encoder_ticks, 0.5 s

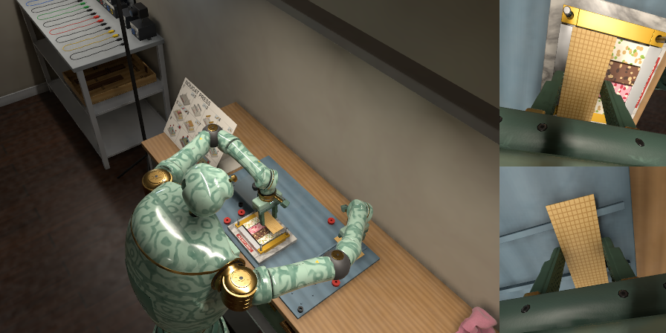R joints 94 23 -97 55 120 -96 -26, 628 -208 890, 0 0 -100, 100 -4 0, 50. L joints 101 26 -95 113 118 -94 25, 415 38 959, 1 -13 -99, -100 0 -1, 49. Torso joints 299. Base. Camera -317 -775 2354, 43 55 -71, 80 -59 2
3115,2305,942,2670,3418,957,1751,50,3196,2339,970,3332,3391,983,2337,49,299,0,0,2048

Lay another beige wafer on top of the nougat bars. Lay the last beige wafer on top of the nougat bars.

3115,2305,942,2670,3418,957,1751,48,3177,2337,962,3333,3368,992,2336,47,299,0,0,2048
